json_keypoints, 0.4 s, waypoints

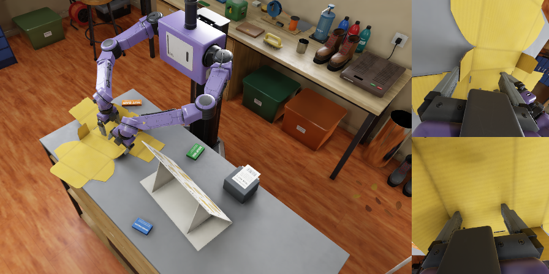R 575 -51 835, 0 0 -100, 98 22 0, 92. L 637 120 895, 10 -45 -89, 20 -87 46, 91. Base. Camera 1099 1035 2065, -51 -42 -75, -69 73 6
{"right": {"points": [574.5, -51.0, 954.8, 520.1, -63.0, 834.7, 629.2, -38.9, 834.9]}, "left": {"points": [624.7, 173.3, 1001.9, 647.9, 71.5, 920.7, 626.1, 167.8, 869.8]}, "base": [0.0, 0.0, 0.000]}

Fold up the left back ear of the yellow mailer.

{"right": {"points": [574.0, -51.4, 940.7, 519.9, -63.1, 820.3, 629.3, -38.9, 821.0]}, "left": {"points": [634.9, 142.7, 987.2, 654.1, 57.2, 901.5, 645.0, 97.0, 874.0]}}
